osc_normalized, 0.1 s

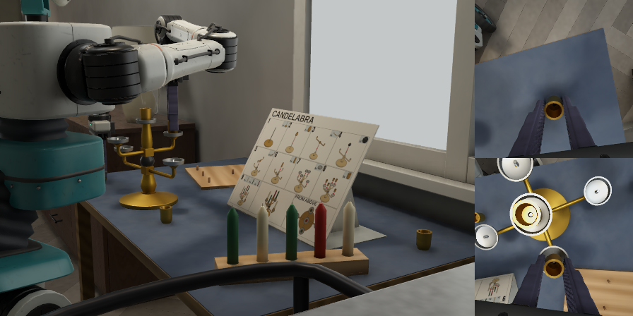R 491 42 201, 0 0 -100, 67 74 0, 29. L 489 349 28, 0 0 -100, 51 86 0, 29. Base. Camera -581 -980 401, 78 59 -19, 60 -80 0

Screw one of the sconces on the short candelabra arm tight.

[0.000, 0.000, 0.000, -0.004, 0.000, -0.329, 1.00, 0.000, 0.000, 0.000, 0.000, 0.000, 0.000, 1.00, 0.000, 0.000, 0.000]
